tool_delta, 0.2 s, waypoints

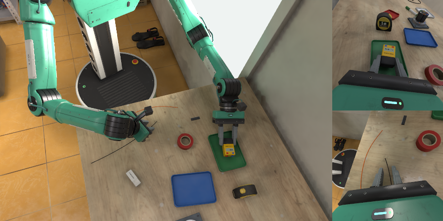R -13 828 376, 45 81 38, 65 0 -76, 25. L 293 823 317, 3 55 -84, -100 1 -4, 39. Camera 854, 6 88 48, 100 -7 0

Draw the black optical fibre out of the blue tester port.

R500500500 L495500502500500500490
